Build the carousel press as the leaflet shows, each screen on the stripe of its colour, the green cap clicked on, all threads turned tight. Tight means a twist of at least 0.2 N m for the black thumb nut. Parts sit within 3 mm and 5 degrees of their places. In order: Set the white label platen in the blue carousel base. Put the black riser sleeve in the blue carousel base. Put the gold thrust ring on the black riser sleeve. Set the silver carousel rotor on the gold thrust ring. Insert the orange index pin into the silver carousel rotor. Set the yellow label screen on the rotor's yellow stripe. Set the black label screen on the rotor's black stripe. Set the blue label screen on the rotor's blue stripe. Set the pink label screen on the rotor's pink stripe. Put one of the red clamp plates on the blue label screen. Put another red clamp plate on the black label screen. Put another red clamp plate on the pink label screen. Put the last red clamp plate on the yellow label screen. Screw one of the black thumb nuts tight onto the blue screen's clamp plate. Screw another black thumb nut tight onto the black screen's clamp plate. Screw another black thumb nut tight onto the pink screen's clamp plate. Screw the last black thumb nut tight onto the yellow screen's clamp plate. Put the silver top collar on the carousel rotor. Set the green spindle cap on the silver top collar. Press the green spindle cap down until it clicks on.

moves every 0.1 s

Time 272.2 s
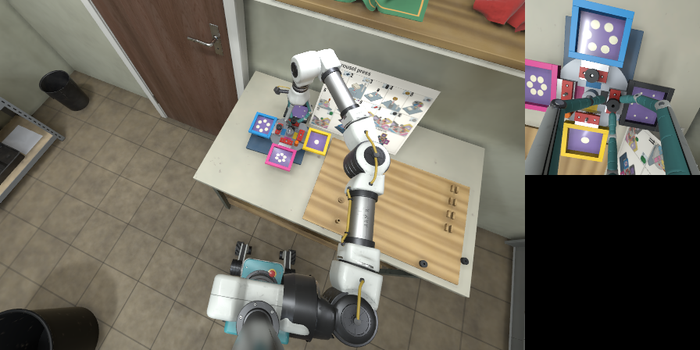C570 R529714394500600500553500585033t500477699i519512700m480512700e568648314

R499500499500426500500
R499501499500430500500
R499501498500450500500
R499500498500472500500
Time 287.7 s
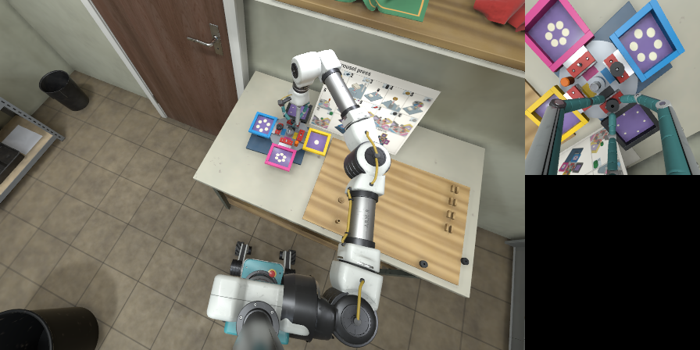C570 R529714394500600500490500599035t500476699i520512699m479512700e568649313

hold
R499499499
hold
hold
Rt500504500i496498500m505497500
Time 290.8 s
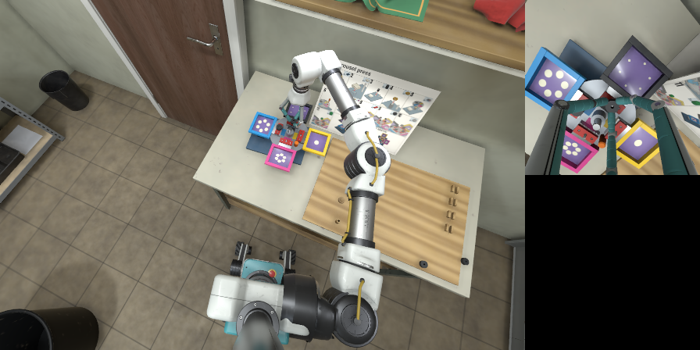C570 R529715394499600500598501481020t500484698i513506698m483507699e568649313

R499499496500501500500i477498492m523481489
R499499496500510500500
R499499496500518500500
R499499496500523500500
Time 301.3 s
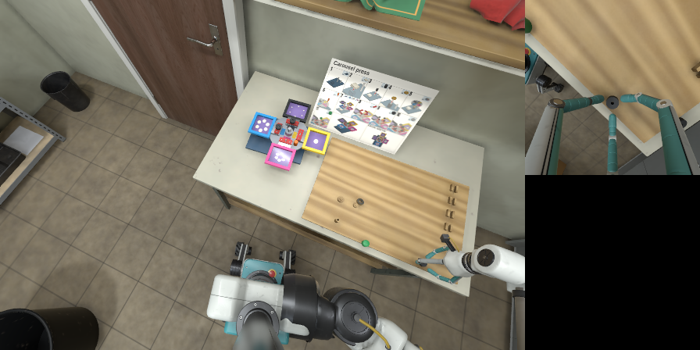C569 R648732250500600500599500489038t500475699i522512699m478513699e621652165

R499510502
R499507500
hold
hold
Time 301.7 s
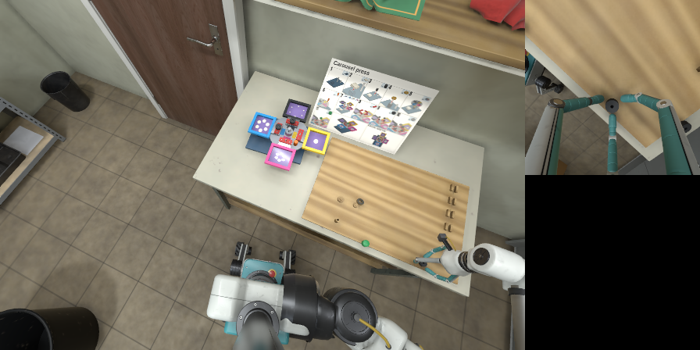C569 R648735251500600500599500488038t500475699i522512699m478513699e621652165

hold
Rt500502500i498499500m502499500
Rt500504500i496498500m504498500
hold
Rt500504500i496498500m503498500
Rt500504500i497498500m503498500
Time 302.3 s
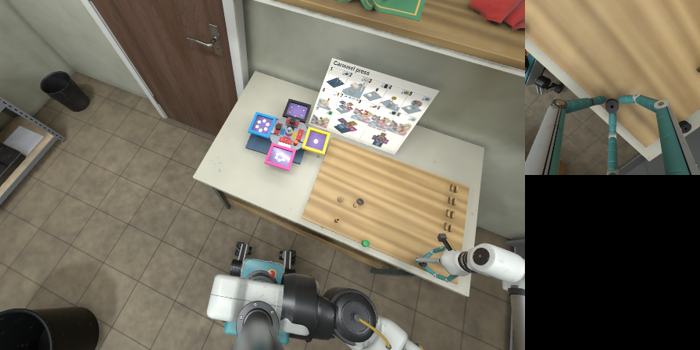C569 R648735251500600500599500488029t500479699i518510699m482511699e621652165

Rt500501500
Rt500509497i487493496m513492496
Rt500514495i482490493m518489493
Rt500510497i487493495m513492495
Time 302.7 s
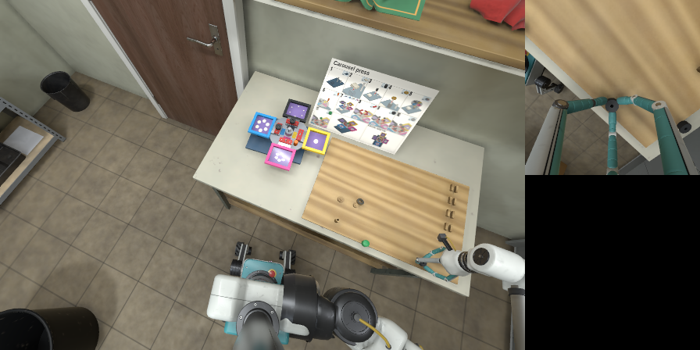C569 R648735251500600500599500488021t500483698i514508699m485509699e621652165

Ri489493496m512493496
Rt500508498i490493496m511494496
hold
Ri491493496
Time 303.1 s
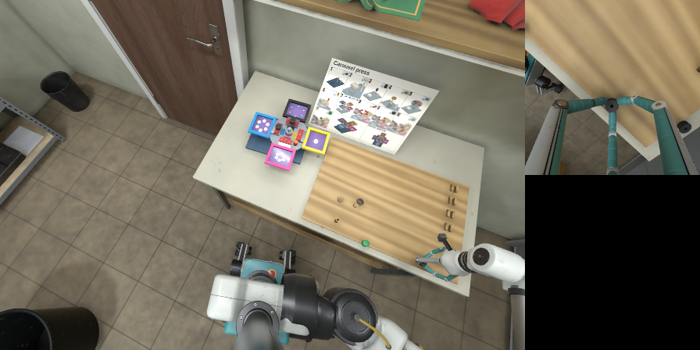C569 R648735251500600500599500488021t500482698i514508699m485509699e621652165

Rm510494497
hold
R498495500
R497488501
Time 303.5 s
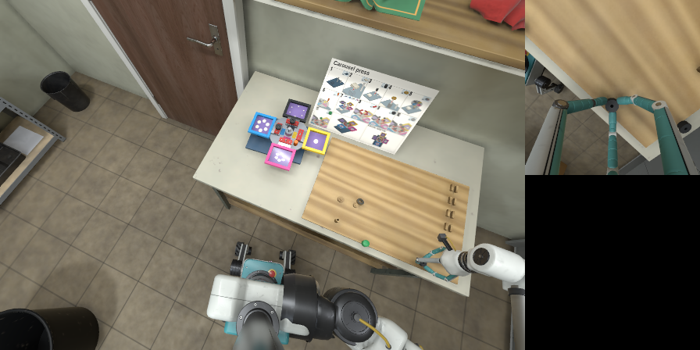C569 R648735251500600500599500488021t500482698i514508698m485509699e621652165

R490479508
R479470519e508501511
R464468533500497500500t500507498i491494497m509493496e515502522
R451472546500493500500e522502535
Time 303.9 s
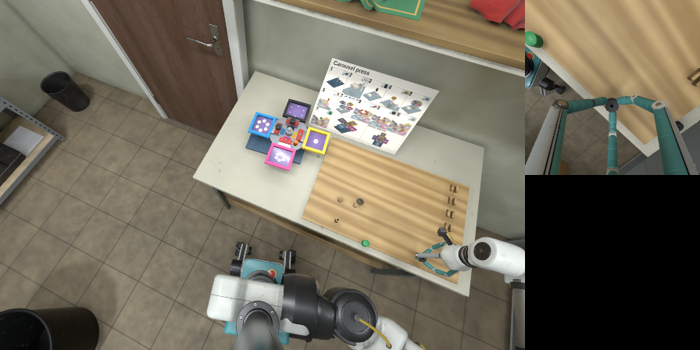C569 R643727256500600500599500488021t500482698i514508698m485509699e623652168

R443479553500487500500e526501545
R439485557500481500500t500508498e529503557
R438488558500474500500
R437489559500468500500
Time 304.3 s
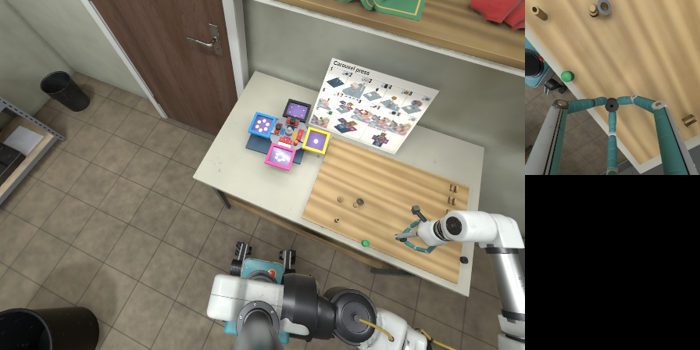C569 R624722274501600500600499507021t500482698i514508699m485508699e633653186

R437489558500463500500
R436489558500460501500
R437489558500459501500
R437489558500459501500
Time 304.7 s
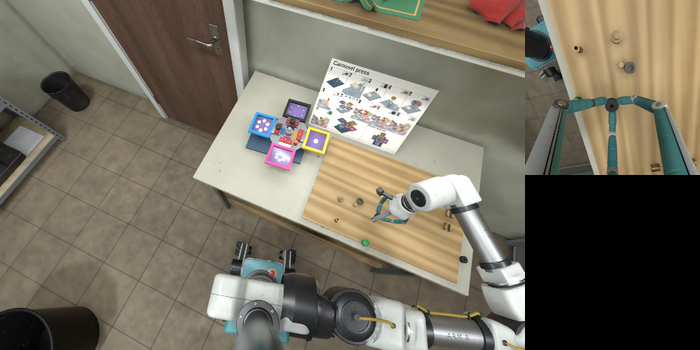C569 R603719294501600500587500549021t500482698i514508699m485508699e639653213

R437489558500459500500t500509497i490493496m511493496
R437489558500459500500
R437489558500459500500
R437489558501459500500t500510498i489492496m512492496e476498587
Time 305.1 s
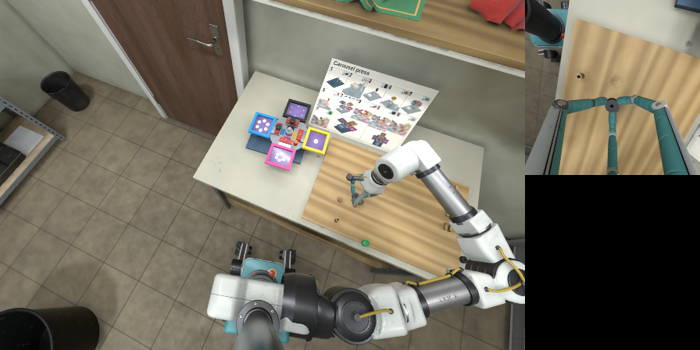C569 R586716310501600499560500580021t500482698i514508698m485509699e637654244

R436489558501459501500e471496582
R437489558501459501500t500510497
R437489558500459500500m511493496
R437489558501460500500t500508497i490493496m510493496
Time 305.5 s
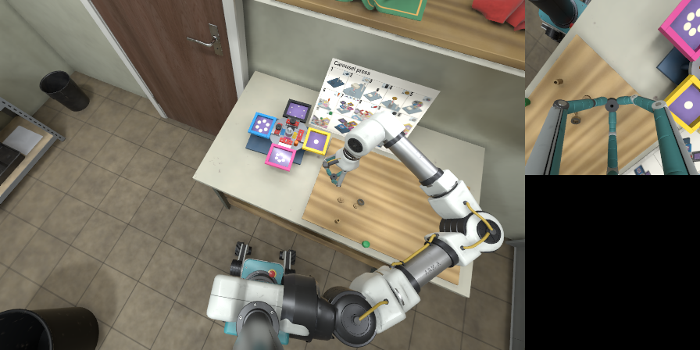C569 R565712328500600499517501598021t500482699i514507699m486508699e626652271

R437489558501462500500t500508498i491493497m509493497
R437489558501465500500
R437489557501470500500m510493496
R437490557501476500500t500510497i489493496m511493496
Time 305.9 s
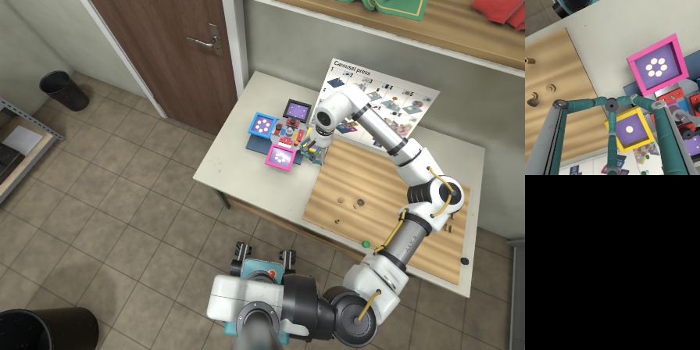C570 R545709348501600499475501597021t500482699i514507699m485508699e607650293

R440493555501483500500t500511496i488492495m512492495
R444499552t500511497
R455506542501495500500t500510497
R469512527501497500500
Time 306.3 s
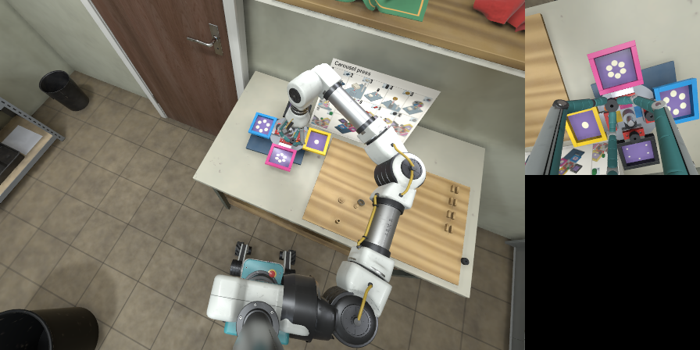C570 R526707366501600499457501590021t500482698i514507699m486508699e587648306

R483512514
hold
R498503501
hold
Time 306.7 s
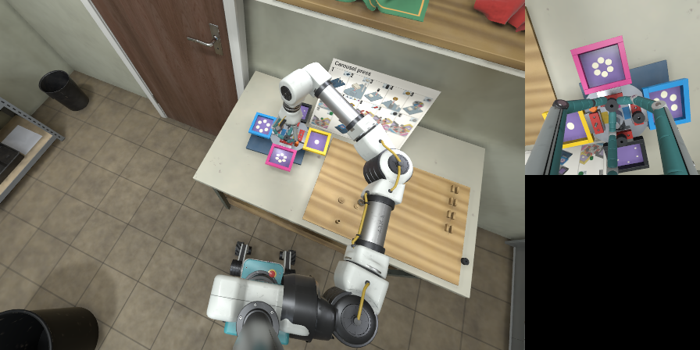C570 R520711371501600499455501589021t500482698i514507699m486508699e582649309

R499500499501500501500
R499499499
hold
hold
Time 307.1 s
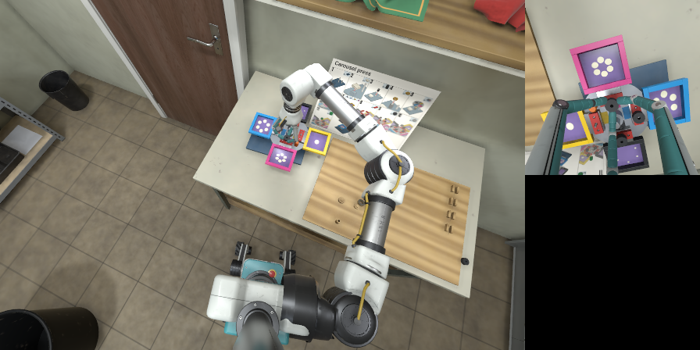C570 R521711371500600500455500589021t500482698i514507699m486508699e583650308

hold
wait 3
R499499499500499499500
R499499498500497499500
R499500498500495499500
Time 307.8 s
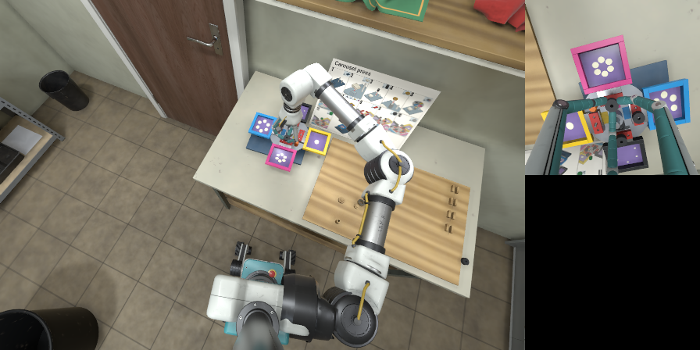C570 R520711371500600500454500589021t500482698i514507699m486508699e583650308

R500500498500494500500
R500501498500495500500
R500502499
R499503499500498500500
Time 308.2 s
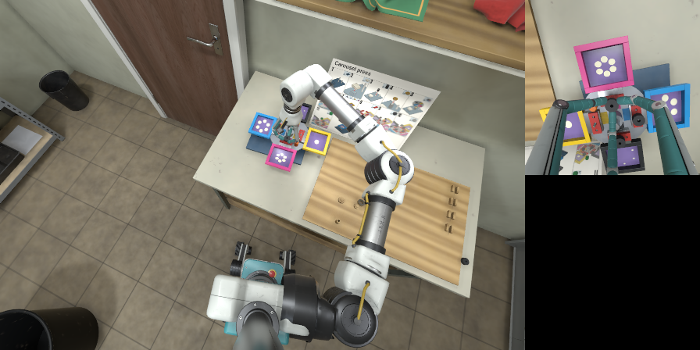C570 R521712371500600500449500586021t500482698i514507699m486508699e583650308

R499504499
R499504499
R499504499t500511497i489491495m511491495
R499503499
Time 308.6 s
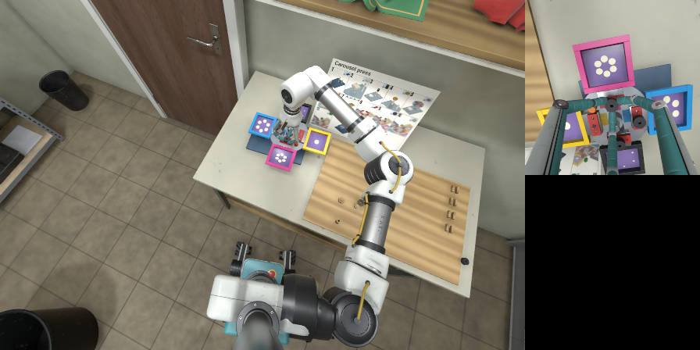C570 R521714371500600500448500586021t500482699i514507698m486508699e583651308

hold
hold
R499500499500510500500i488491495m512491495
R499500499500522500500t500512496
R500500499500542500500
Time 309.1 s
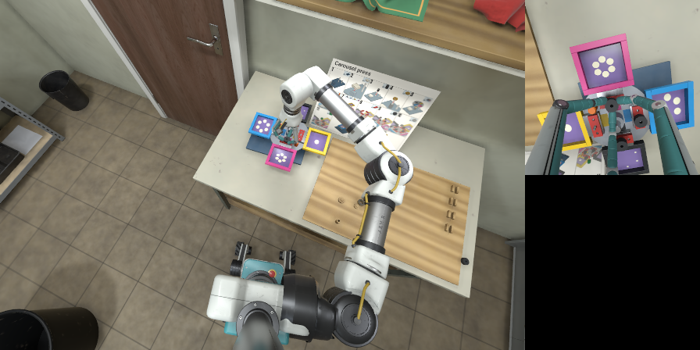C570 R521714371500600500456500590021t500482699i514507698m486508698e583651308

R500500499500559500500m512490495e501498499
R500500498501572500500
R500500498501577499500i486491495m513489495
R500500498501578499500t500513496
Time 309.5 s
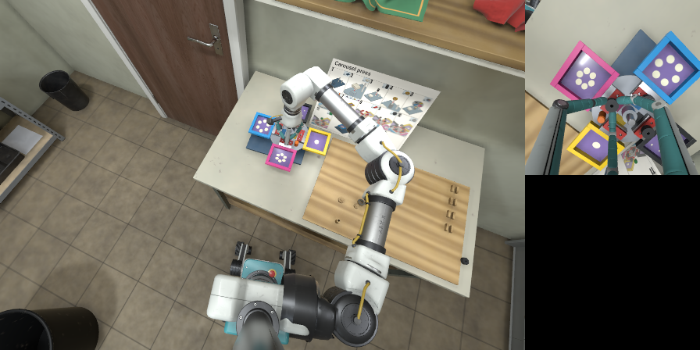C570 R521714371500600500516500599021t500482698i514507698m486508698e584650308

R500500498500578500500m513489494
R499500498501578500500
R499500497501579500500
R499499497501579500500
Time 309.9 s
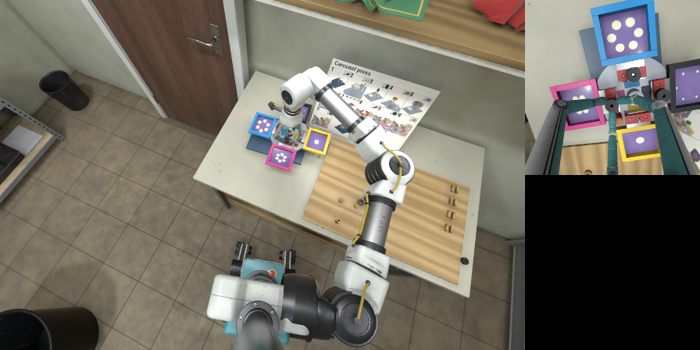C570 R521714371501600500586499550020t500482698i514507698m486508698e584651308

R499499498500578500500
R498499498500578500500
R498500498500578500500
R498500498501578500500
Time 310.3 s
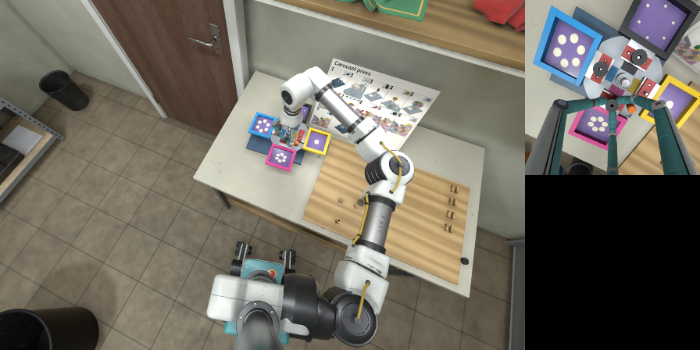C570 R521714370501600500589499454021t500482698i515507699m486508698e584651308

R498500498501578500500
R498499498500578499500t500512496i485491494m512489495
R497500499500579500500
R497500499500579500500
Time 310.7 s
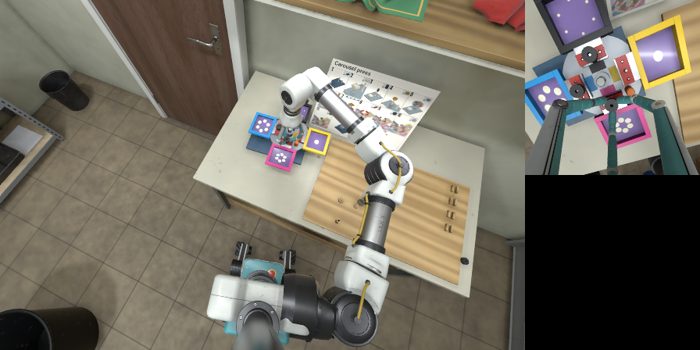C570 R521714370501600500521499402021t500482698i515506698m486508698e584652308

R497500499501579500500t500515496i484491494m513488495
R498499500500578500500i483491493m514488494
R498499500500578499500t500515495
R498499500500578500500t500515496m514488494
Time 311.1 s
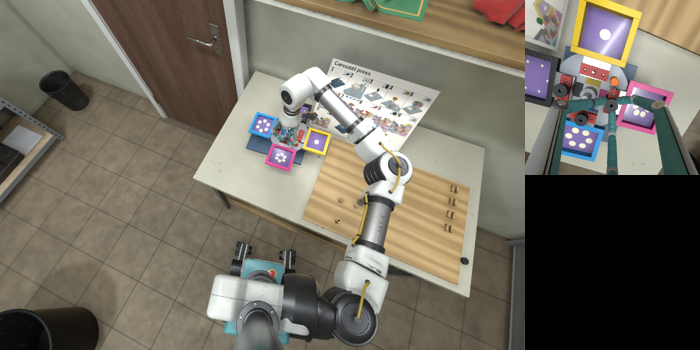C570 R521714370500600500446500416020t500482698i514506698m486507698e583652309

R498500500501578499500t500514496i485491494m513489494
R499500500501578500500
R499500500501578500500
R500499500500579500500
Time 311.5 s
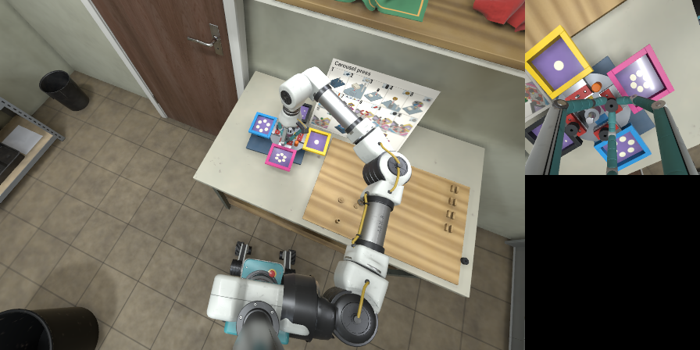C570 R520715371500600500400500499020t500482698i514507698m486507698e583653309

R500499500500575500500
R500499500500554500500
Ri487490495
R500499499500511500500
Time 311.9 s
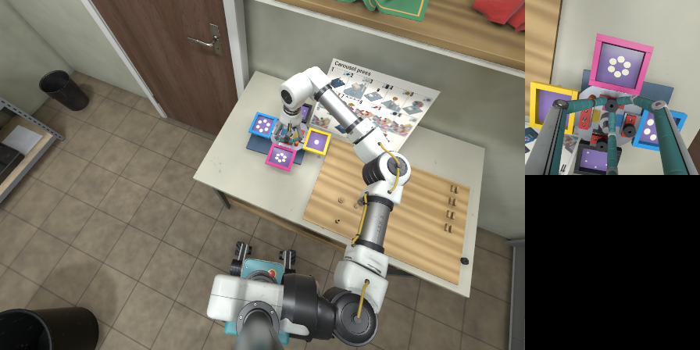C570 R521714371500600500421500562020t500482698i514507698m485508698e583653309

hold
hold
hold
R499498499500497500500t500506498i493495497m506494497
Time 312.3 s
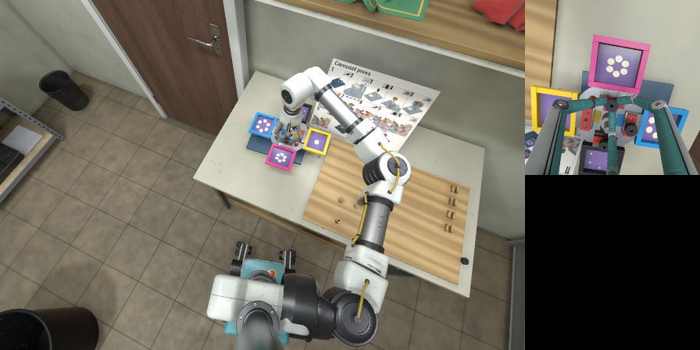C570 R521714371500600500423500564021t500482698i514507698m486508698e583653309

R499497499500493499500t500499500i499500500m500499500
R499497499500488499500i501500500m499500500
R499497498500480499500t500499500i501500500m499501500
R500498498500462500500t500498500i502500500m499501500
